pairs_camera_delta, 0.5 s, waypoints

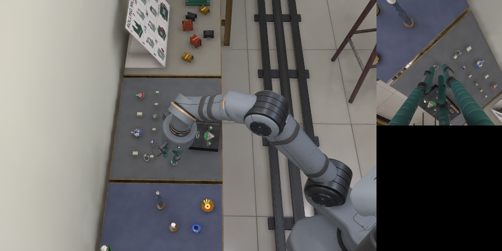R -53 94 1462, -15 46 88, -99 -8 -13, 25. Base. Camera 1345, -3 -54 -84

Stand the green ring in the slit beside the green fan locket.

position x=-10 y=+20 z=+42 rotation rx=-5.2 ry=+9.3 rz=-4.3 | base forward=+0 left=+0 turn_left=+0.0
